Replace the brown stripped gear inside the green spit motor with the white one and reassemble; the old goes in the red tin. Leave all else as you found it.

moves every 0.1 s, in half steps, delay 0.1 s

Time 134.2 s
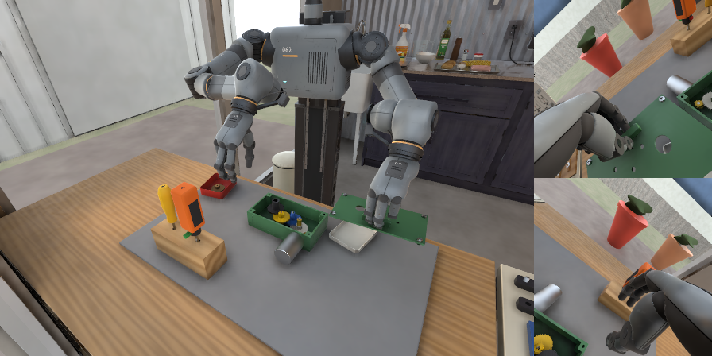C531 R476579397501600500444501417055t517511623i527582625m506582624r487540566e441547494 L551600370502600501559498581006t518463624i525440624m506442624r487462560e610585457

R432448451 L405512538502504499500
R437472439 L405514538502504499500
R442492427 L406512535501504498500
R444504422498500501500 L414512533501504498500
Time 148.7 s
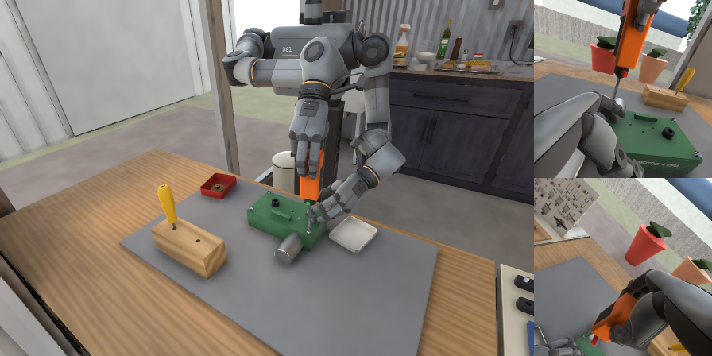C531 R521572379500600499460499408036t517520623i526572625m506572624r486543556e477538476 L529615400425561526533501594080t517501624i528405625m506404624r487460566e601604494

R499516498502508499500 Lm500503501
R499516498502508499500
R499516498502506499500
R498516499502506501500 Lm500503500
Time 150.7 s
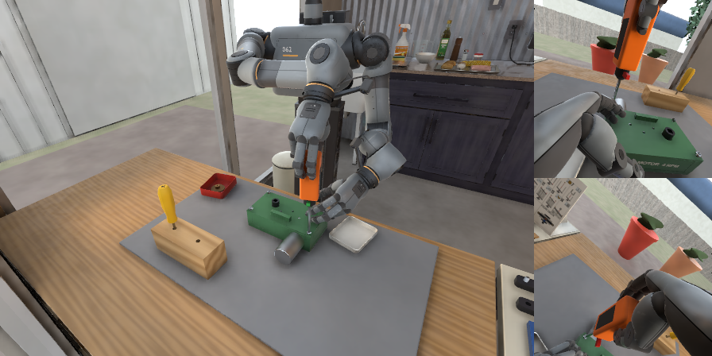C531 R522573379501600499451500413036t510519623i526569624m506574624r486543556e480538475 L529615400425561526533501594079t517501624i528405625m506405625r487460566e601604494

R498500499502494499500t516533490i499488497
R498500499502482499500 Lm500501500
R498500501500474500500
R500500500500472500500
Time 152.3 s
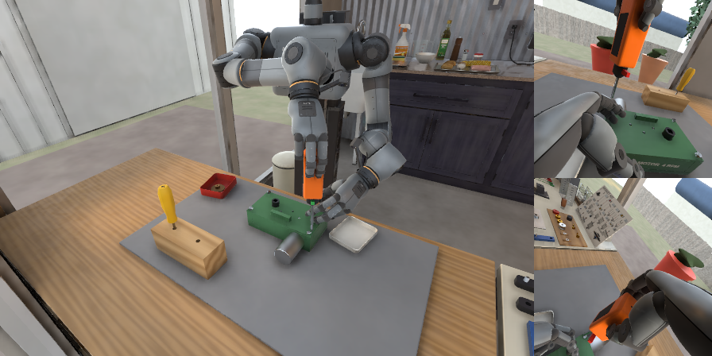C531 R522571379500600500498500400036t520520623i526573625m506571625r486543556e469539477 L529615400425561526533501594079t517501624i528405625m506406624r487460566e601604494

hold
R499490498
R495480506500502500500 Lm500498501
R475476534500512500500e458496512
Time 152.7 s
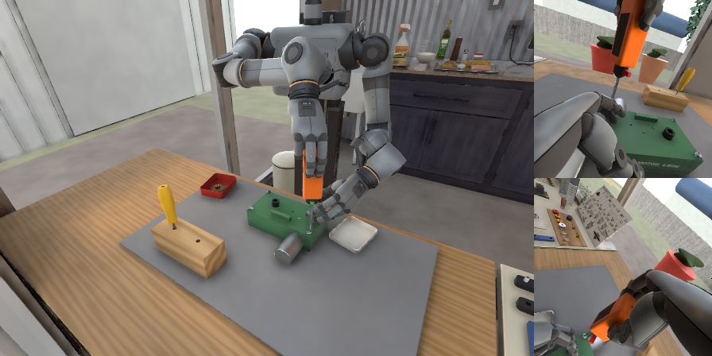C531 R521569379500600500497500400036t519520623i526573625m506572625r486543556e469538477 L529615400425561526533501594079t517501624i528405625m506406624r487460566e601604494

R457478567500522500500t501531490m500485494
R479486585502518499500
R518492584502510499500 Lm500498500
R551498562
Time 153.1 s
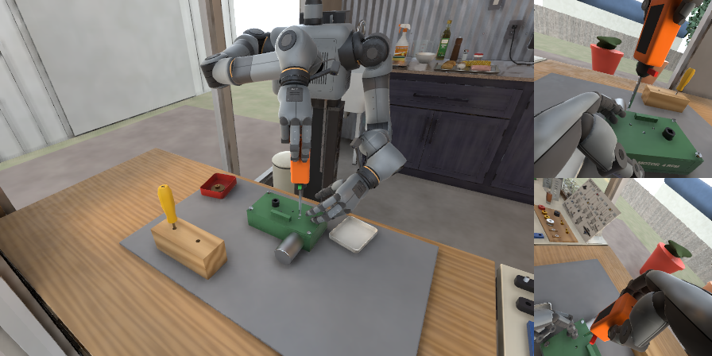C531 R517566393501600499486500401036t518520623i526573625m506572625r486543556e457542482 L529615400425561525533501594079t517501624i528405625m506405625r487460566e601604494

R566502535
R573508508
R569510488
R544506487
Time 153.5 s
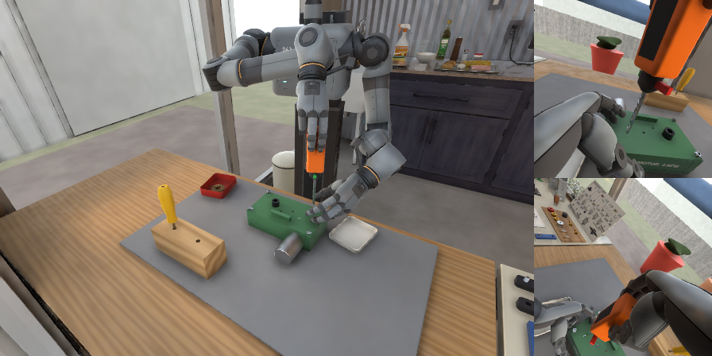C531 R530567399501600500485500401036t518520623i526573625m506572625r486543556e465542479 L529615400425561526533501594080t517501624i528405625m506405625r487460566e601604494

Rt501531490i499484496
hold
hold
hold
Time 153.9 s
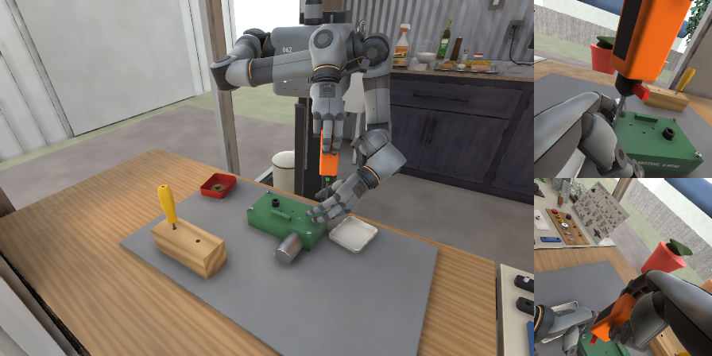C531 R534568398501600500485500401036t517520623i526573625m506573625r486543556e467542478 L529615400425561525533501594080t517501624i528405625m506405625r487460566e601604494

hold
R501498498
hold
R499498498
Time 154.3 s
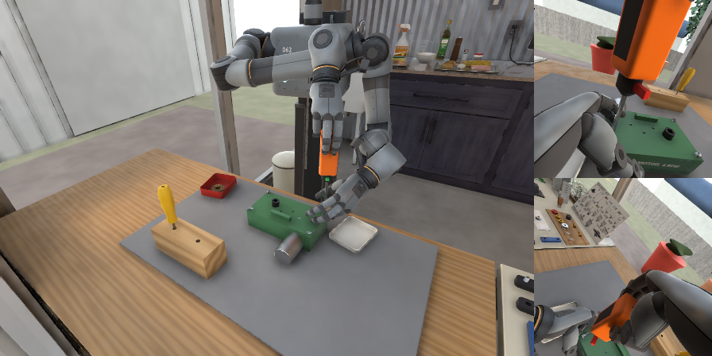C531 R534568398501600500485500401036t516520623i526573625m506573625r486543556e467542478 L529615400425561525533501594080t517501624i528405625m506405625r487460566e601604494

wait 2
R500502500498500501500e496498501
R500508500e496500501 L500508500m500499500
R500512500e498502501 Lm500499500
R500512500e500504500 Lm500499500
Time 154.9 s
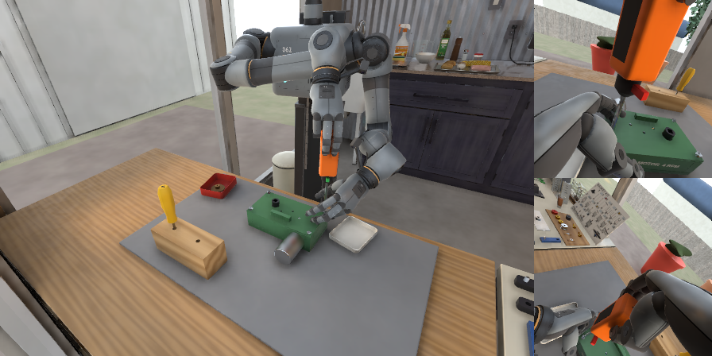C531 R534569398500600499485499401036t516520623i526573625m506573625r486543556e467542478 L529615400425561525533501594080t517501624i528405625m506405624r487460566e601604494

R500514500e497506503 Lm500500501
R500516500
R499514498
R499514498
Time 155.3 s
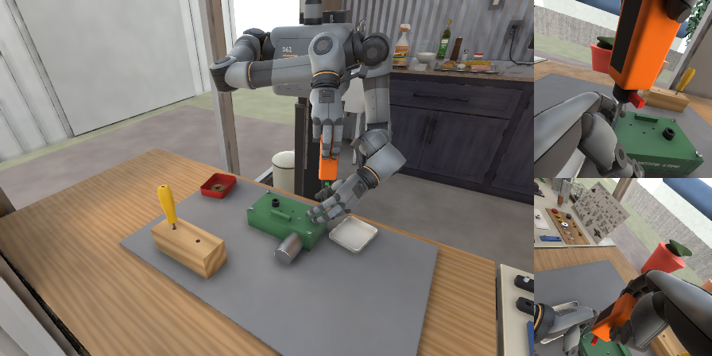C531 R535571398501600499485499401036t516520623i526572625m506573624r486543556e467543479 L529615400425561525533501594080t517501624i528405625m506404625r487460566e601604494

R499514498
Lm500501500
R499514498500504500500
R498514499500506500500
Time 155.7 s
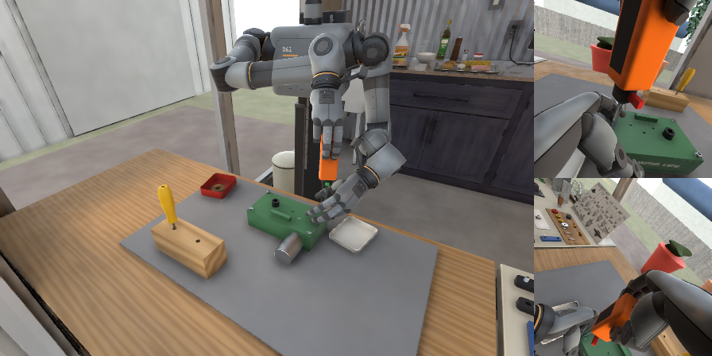C531 R535571398501600498485498401036t516520623i526572625m506573624r486543556e467543479 L529615400425561525533502594080t517501624i528405625m506404625r487460566e601604494

R498514499502506501500t505531491
R499514498502506501500
R499514498502506499500
R499514498502506499500 Lm500502500
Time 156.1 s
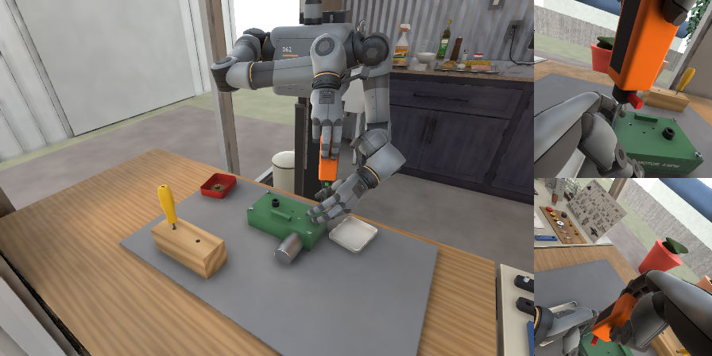C531 R535572398500600498481498402036t517520623i526572625m506573624r486543556e468543478 L529615400425561525533501594080t517501624i528405625m506404624r487460566e601604494

R498514499502506501500
R498514499502506501500
R499514498502506499500
R499514498502506499500
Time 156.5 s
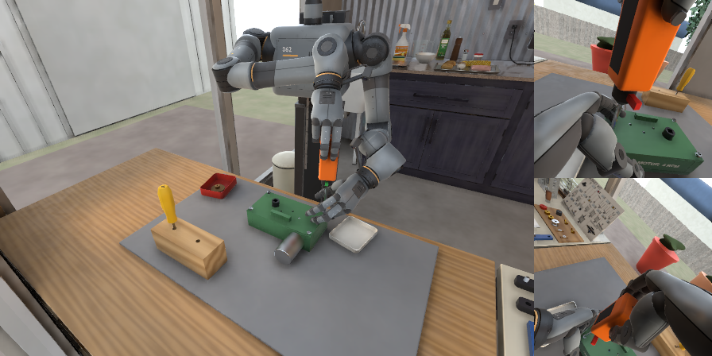C531 R535572398500600499477499403036t517520623i526572625m506572624r486543556e469543478 L529615400425561525533501594080t517501624i528405625m506404624r487460566e601604494

R498514499502506501500 Lm500502501
R498514499501506502500
R499514498500506500500
R499514498502506499500 Lm500503501
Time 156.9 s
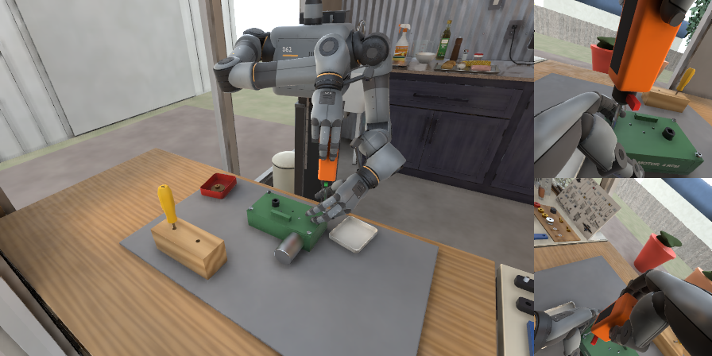C531 R535572398500600498472498404036t517520623i526572625m506572624r486543556e470543478 L529615400425561525533501594080t517501624i528405625m506404625r487460566e601604494

R498514499502506499500
R498514499502506501500
R499514498502506501500 Lm500503500
R499514498502506499500
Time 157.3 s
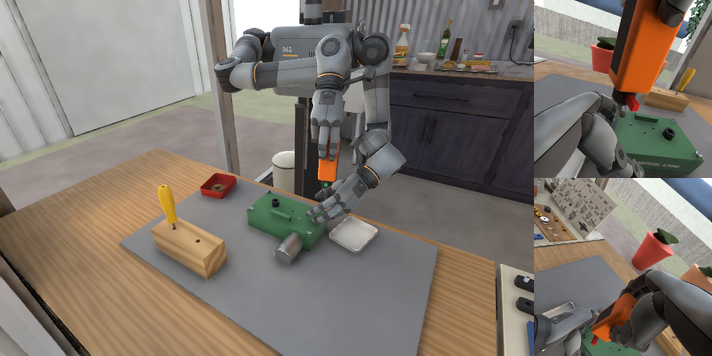C531 R535572398500600499468499405036t517520623i526572625m506572624r486543556e471543478 L529615400425561525533502594080t517501624i528405625m506405625r487460566e601604494

R498514499502506499500
R498514499502506501500
hold
hold
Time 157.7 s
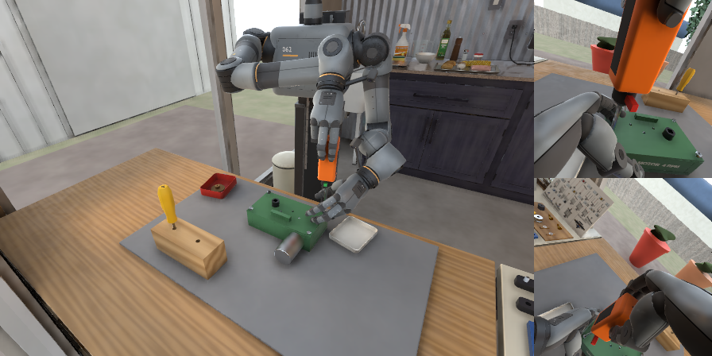C531 R534572398500600499465499406036t517520623i526572625m506572624r486543556e472543477 L529615400425561525533502594080t517501624i528405625m506405625r487460566e601604494

hold
hold
hold
R499514498
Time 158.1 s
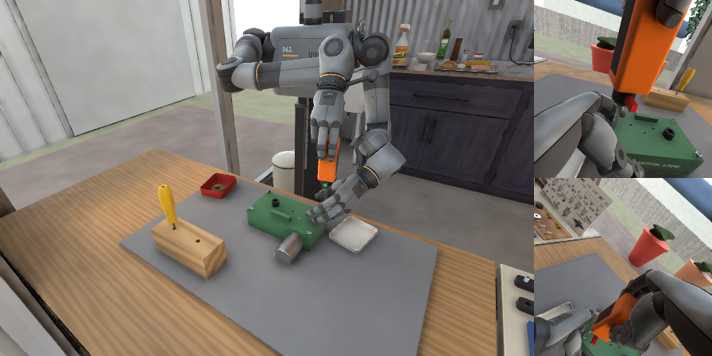C531 R534572398500600499465499406036t517520623i526572625m506572624r486543556e472543477 L529615400425561525533502594080t517501624i528405625m506405625r487460566e601604494

hold
hold
R499512498
hold
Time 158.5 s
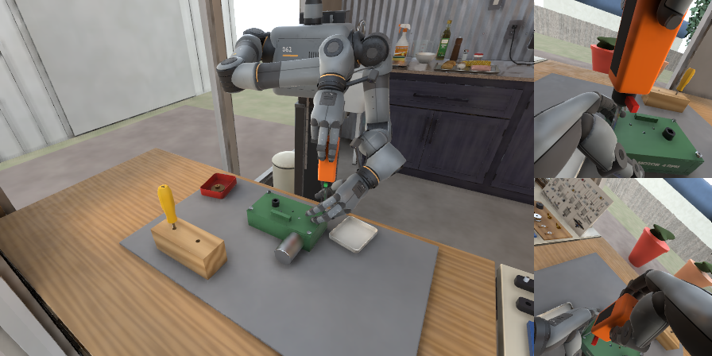C531 R535573398500600499466499406036t513520623i526571624m506573624r486543556e472543477 L529615400425561525533502594080t517501624i528405625m506405625r487460566e601604494

Rt511532491i499487497m500482494
Rt516532491i499489497
Lm500503500
R496510499t517533491
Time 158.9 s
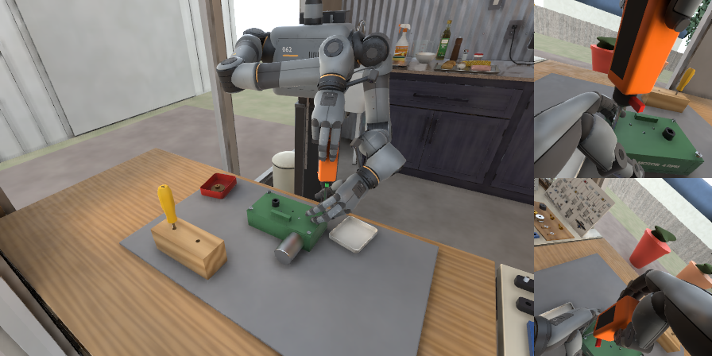C531 R535573398500600499467499406035t509520623i526569624m506574624r486543556e471543477 L529615400425561525533502594080t517501624i528405625m506405624r487460566e601604494

R496504499502504499500
R496500499502500499500
R496500499500490500500t518533490m499482494
R498500499500478500500
R498500499500472500500
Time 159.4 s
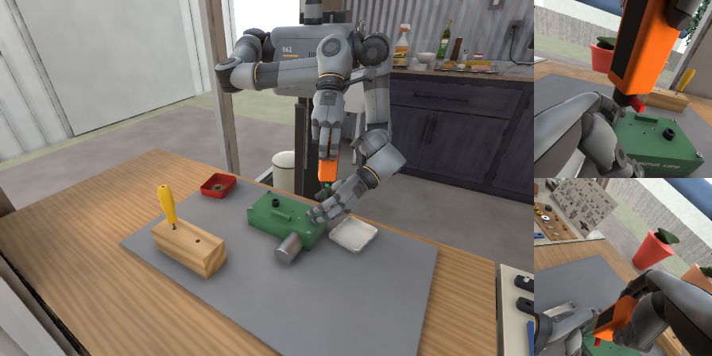C531 R535572398500600499475499403036t512519623i526570624m506573624r486543556e469543478 L529615400425561525533502594079t517501624i528405625m506405624r487460566e601604494

R500500500500472500500 Lm500503501
R502500499500472500500e477496507
R502500499500470500500t509533490i499485497m499484495
R501500498500470500500
